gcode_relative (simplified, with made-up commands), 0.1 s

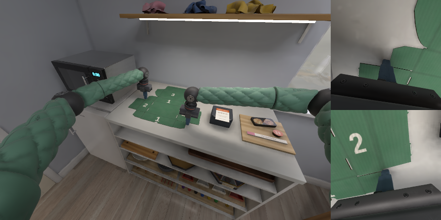R 712 -144 12, 0 0 -100, -36 -93 0, 0. L 1013 163 12, 0 0 -100, -36 -93 0, 0. Base. Head 0 38. Camera 153 -1 565, 78 0 -62, 0 -100 0

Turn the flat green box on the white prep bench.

T1 G91 G1 X6.3 Y-6.8 Z0.0 A0.0 B0.1 C2.5 S0.0
T2 G91 G1 X-6.9 Y4.4 Z0.1 A0.1 B-0.1 C2.2 S0.0
